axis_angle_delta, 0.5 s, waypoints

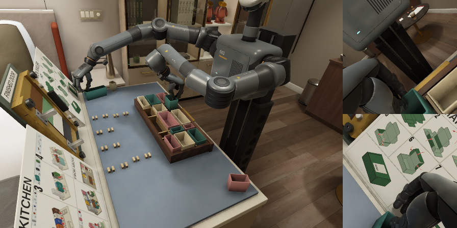R 763 -384 83, 2 0 -100, 95 30 2, 14, tips 17 31 123, 25 63 124, 6 62 125, -13 40 66. L 365 -77 121, -4 0 -100, 99 -11 -4, 0, tips 17 -38 123, 24 -54 125, 6 -52 124, -14 -43 56. Base. Camera 826 705 632, -41 -72 -56, -89 45 7

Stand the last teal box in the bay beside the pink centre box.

right position: 0.0 0.0 -1.6; gripper: 0.0; thumb: 0.0 0.8 0.0; index: 0.0 -0.7 0.0; middle: 0.0 -1.0 0.0; ring: 0.0 0.0 0.0
left position: 0.0 0.1 -4.0; gripper: 0.0; thumb: 0.2 -1.3 -0.4; index: -0.1 0.7 -0.3; middle: 0.0 0.6 -0.3; ring: 0.0 0.0 0.0
base: 0.0 0.0 0.0
